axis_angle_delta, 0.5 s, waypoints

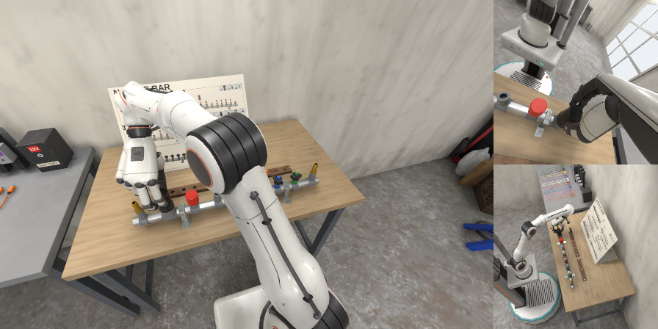R 481 289 155, 0 0 -100, -98 18 0, 38, tips 21 36 176, 34 95 178, 9 95 177, -14 61 79, -31 60 72. Base. Camera 21 135 680, 69 -20 -70, -28 -96 0

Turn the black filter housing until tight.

position: -0.1 0.0 0.0; rotation: 0.02 -0.07 1.00 0.7; gripper: 4.3; thumb: 0.0 -0.2 0.0; index: 0.0 0.3 0.0; middle: 0.0 0.3 0.0; ring: 0.0 0.0 0.0; little: 0.1 0.0 0.0
base: 0.0 0.0 0.0
